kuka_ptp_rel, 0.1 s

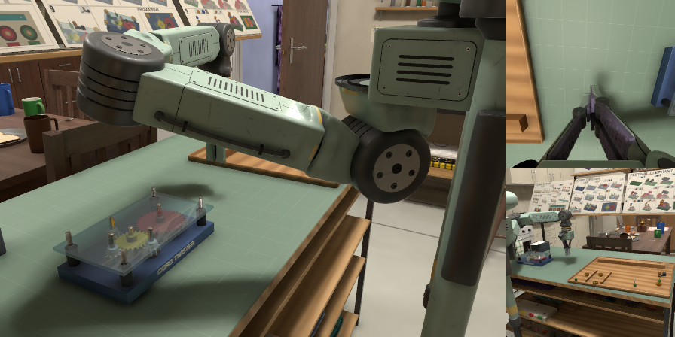R joints -41 107 77 119 69 93 96, 598 -148 91, 0 1 -100, -6 100 1, 0. Torso joints 599. Base. Camera 127 559 384, 44 -82 -36, -88 -47 0

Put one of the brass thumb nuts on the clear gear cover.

PTP_REL {A1 3.71, A2 0.08, A3 1.32, A4 -2.35, A5 0.54, A6 -0.48, A7 -0.83}
GRIP(0.3)
